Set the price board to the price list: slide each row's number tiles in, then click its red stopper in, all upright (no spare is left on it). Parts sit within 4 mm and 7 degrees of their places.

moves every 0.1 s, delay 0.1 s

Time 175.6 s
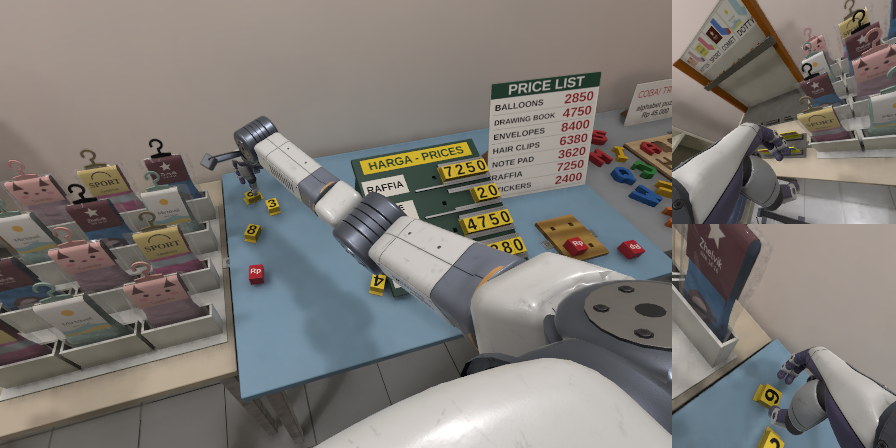C550 R449646407500600500447500585040t515520624i524574625m506574625r490540566l478539560e518597326 L365607271500600500570500429038t515480624i524427625m506427625r490459566l479461559e373554170 E469549

hold
hold
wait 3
R501505500
R501510500
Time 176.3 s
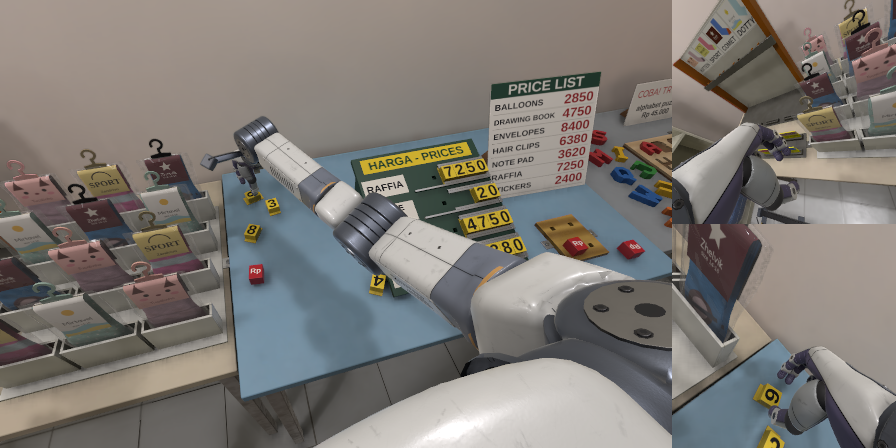C550 R449646407500600500447500585040t515520624i524574625m506574625r490540566l478539560e518597326 L365607271500600500570500429038t515480624i524427625m506427625r490459566l479461559e373554170 E469549

R501515500
R500516500i500499500
R500515500t501509499i499495499m500496499r500500499l501500499
R500510500t500504500i500495500m500495500r500500501l501500500
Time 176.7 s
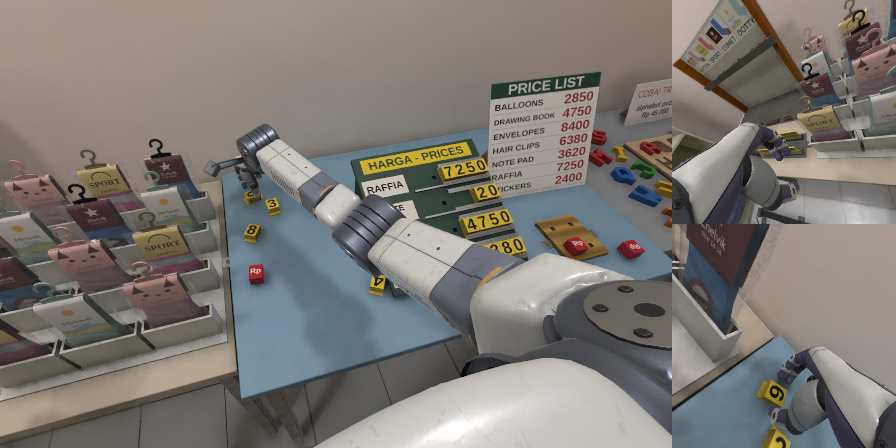C550 R449651407500600500447500585040t515520624i524574625m506574625r490540566l478539560e517597326 L365607271500600500570500429038t515480624i524427625m506427625r490459566l479461559e373554170 E469549

Rt500504500i500496500r500500501
R500501500t500502501i500497501m500496501r500500501
Ri500496500m500495500
Rt500503500i500496500
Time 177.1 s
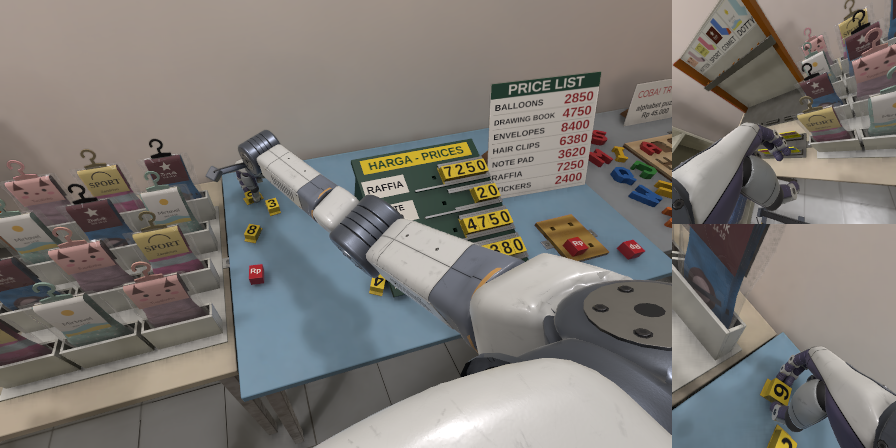C550 R449654407500600500447500585029t515525624i524569625m506569625r490540567l479539560e517597326 L365607271500600500570500429038t515480624i524427625m506427625r490459566l479461559e373554170 E469549

Rt501511497i500494499m500495498r500500498l500500499
R500499500t502524492i499490497m500490496r500500497l500500497
R501491500t503527490i498488496m499488495r500500497
R504481499t502522492i498489496m499490495r500500497l501500497
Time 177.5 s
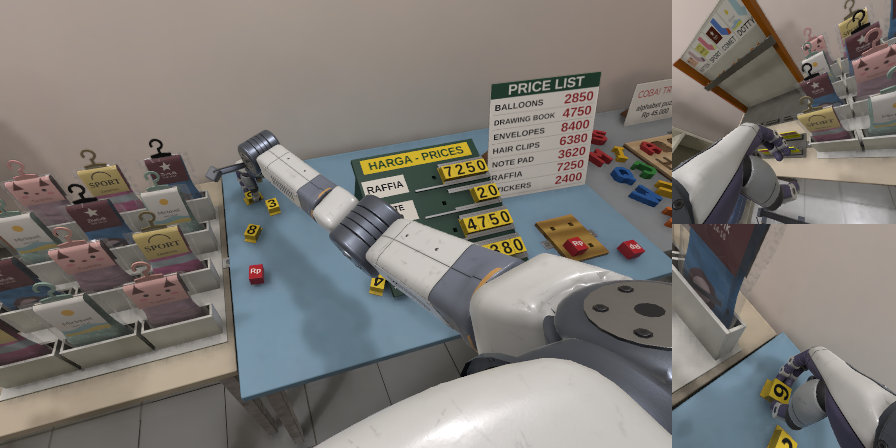C550 R449653407500600500447500585024t515528624i524567626m506567625r490540565l479539559e517597326 L365607271500600500570500429038t515480624i524427625m506427625r490459566l479461559e373554170 E469549

R514467497501497500500t502521493i498488496m499488495r500500497l501501497
R525459492502492501500t502520494i499488497m500488496r500500497
R539458488503488501500t502521493r500500497l500500498
R550462485503485501500m500489496r500500497l500500498
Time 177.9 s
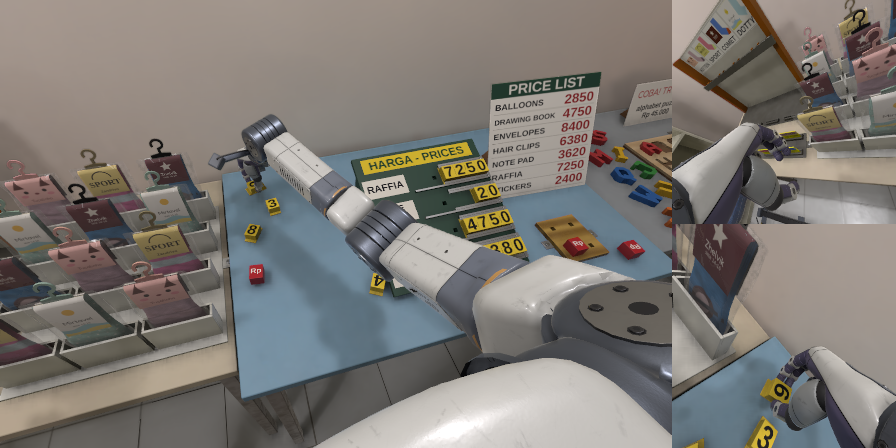C550 R454642406500600502444498583023t515528624i523566625m506566625r490540561l479540555e525601326 L366607271500600500570500429038t515480624i524427625m506427625r490459566l479461559e374554170 E469549

R556470483504482500500t501519494i499490497m500490496l500500498
R559476482504481500500t501517496i499491498m499491497r500501498l500501498
R560481481505479500500t501515496i499492498m499492497r500501498
R561483481505478499500t501514496l500501499
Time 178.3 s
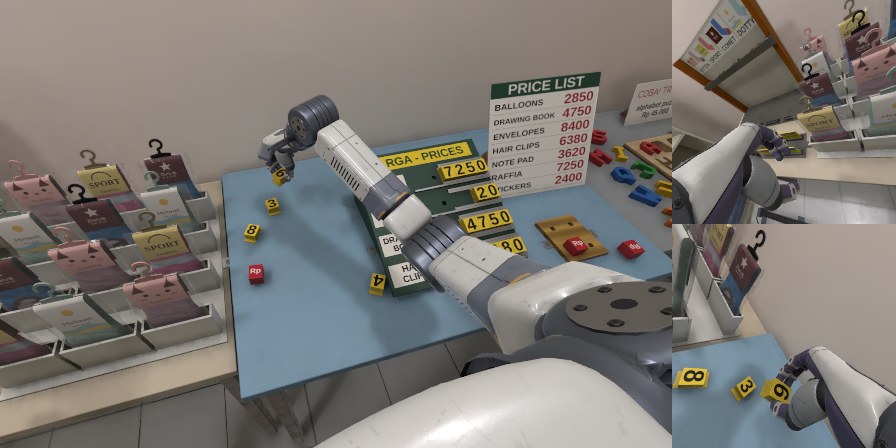C550 R475629399498600508426493567024t515528624i524566625m507566625r490540558l479540553e548608325 L365607271500600500570500429038t515480624i524427625m506427625r490459566l479461559e373554170 E469549

R561487481506477499500t501513497i499493498m500494498r499501499l500501499
R561489481506477499500t501512497i499494498
R562491481506477498500r500502499
R562492482506478497500
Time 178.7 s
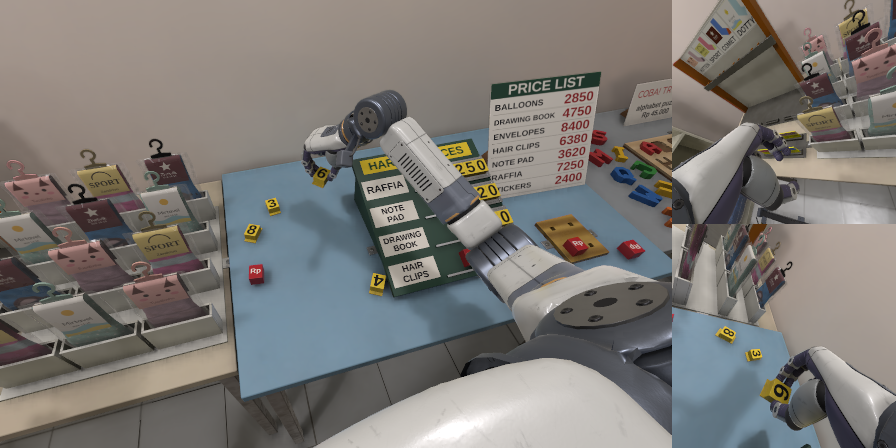C550 R500623391496599516409490541024t515527624i524566625m506566625r490541557l478541551e574608319 L365607271500600500570500429038t515480624i524427625m506427625r490459566l479461559e373554170 E469549

R563494482506478497500t501514497
R563495483506478497500t501515496i499493499m500493498
R563497484506479497500t501516495i499493498
R563499485506480497500t501515496
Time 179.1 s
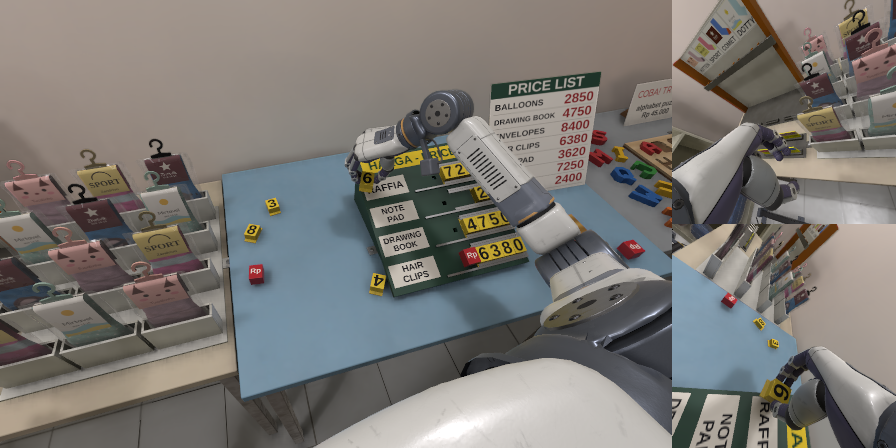C550 R525620384494597524401491510024t515527624i523566625m506566625r490543556l478542551e596602311 L365607271500600500570500429038t515480624i524427625m506427625r490459566l479461559e373554170 E469549

R565504487506482496500t501514496
R564508491506484496500e524493475
R559516496505487497500
R551523501503489497500
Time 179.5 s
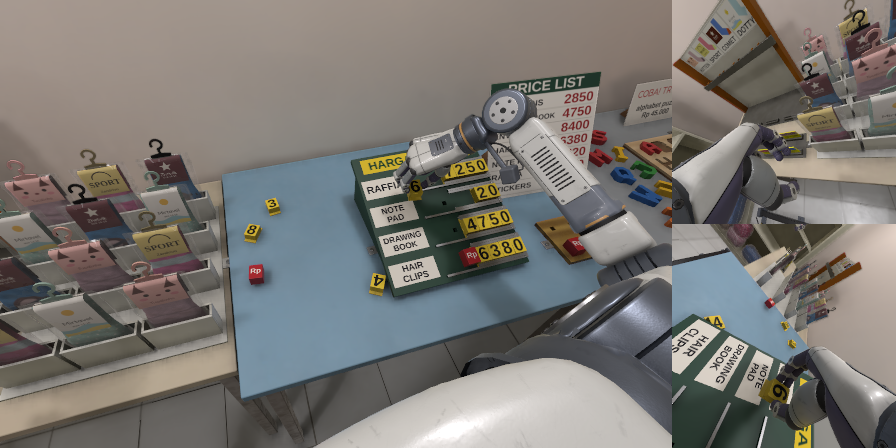C550 R550621378492595531401497484024t515528624i523566625m507566626r490543556l478542551e609597300 L365607271500600500570500429038t515480624i524427625m506427625r490459566l479461559e373554170 E469549

R535524505501494498500t501516496i499492498m499492497
R519519507
R507511505
R502504502
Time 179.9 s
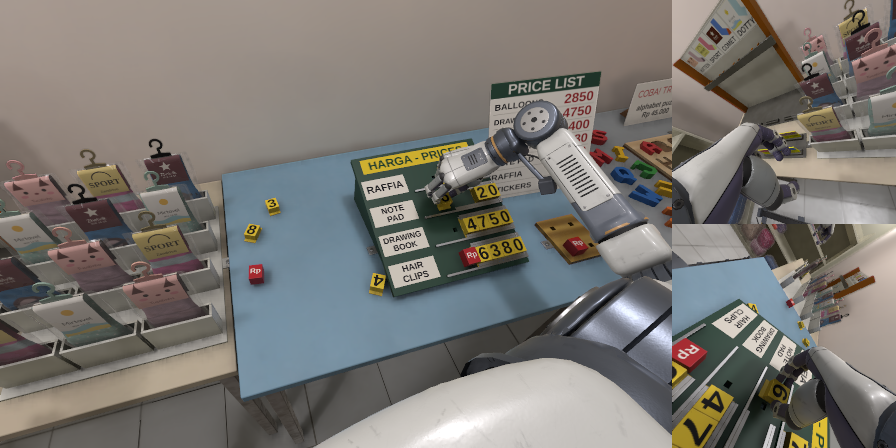C550 R565630379491594532403499474024t515527624i523566625m506566626r490543556l478542551e611597297 L365607271500600500570500429038t515480624i524427625m506427625r490459566l479461559e373554170 E469549

hold
Rt501514496i500493498
hold
R500502501501499500500
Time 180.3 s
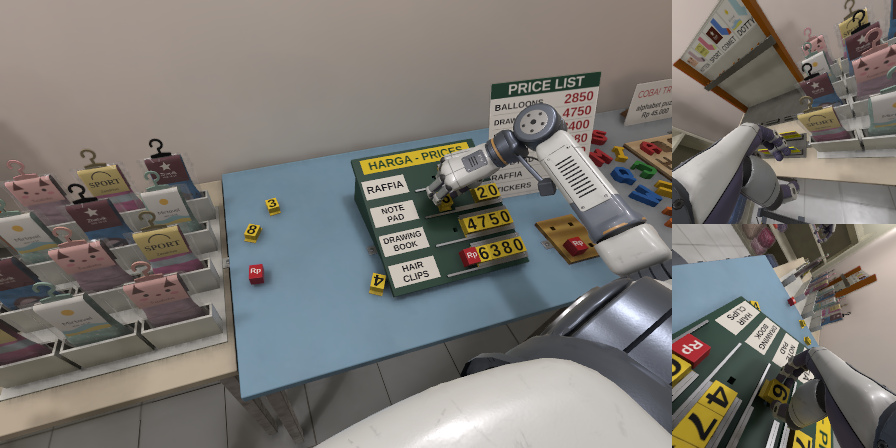C550 R566631380491594532403500474024t515527624i524566625m506566626r490543556l478542551e611597297 L365607271500600500570500429038t515480624i524427625m506427625r490459566l479461559e373554170 E469549

R501506503501498499500
R502508504
R503508504
R503507502
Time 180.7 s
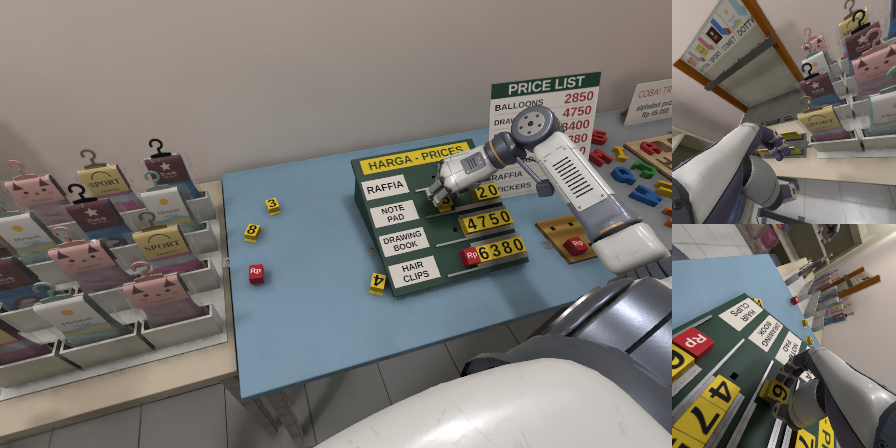C550 R566633381491594533404501473024t515527624i524566625m506566625r490543556l478542551e610597298 L365607271500600500570500429038t515480624i524427625m506427625r490459566l479461559e373554170 E469549

R504505500
R506504501t502517495i499492498m500492497
R508504502t502519495m500491497
R512503504
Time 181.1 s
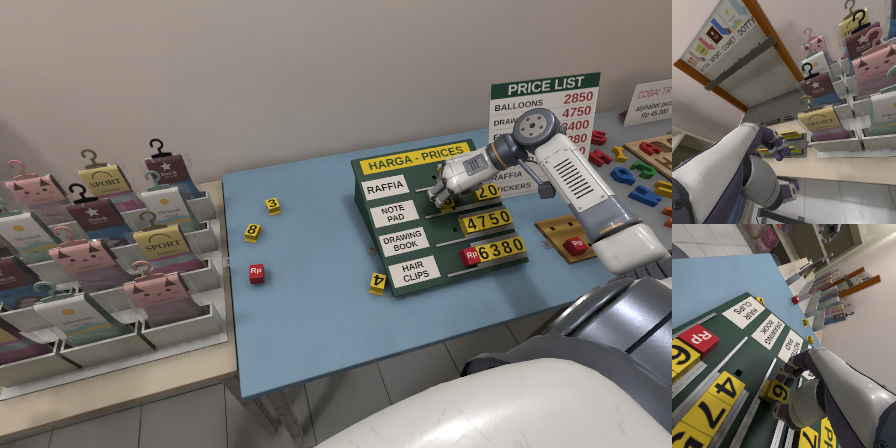C550 R568634382491594533404501473024t515527624i524566625m506566625r490543556l478542551e610598298 L366607271500600500570500429038t515480624i524427625m506427625r490459566l479461559e373554171 E469549

R515503505i498491498
R517503506
R518503507t502517495i499491498
R515503506t501509498i500496499m500495499
